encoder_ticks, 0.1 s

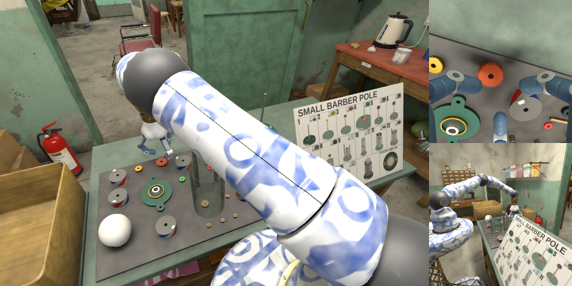R joints -17 68 -32 62 31 60 104, 658 8 60, -2 -5 -100, -47 -88 5, 49, tips 0 -32 133, 28 16 133, -28 16 133. Torso joints 591. Base. Camera 101 181 589, 61 -44 -66, -59 -80 -1
1852,2818,1685,2749,2404,2727,3231,49,0,-32,133,28,16,133,-28,16,133,591,0,0,2048

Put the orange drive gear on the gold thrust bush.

1859,2842,1704,2744,2431,2696,3248,49,0,-32,133,27,15,132,-28,16,133,591,0,0,2048
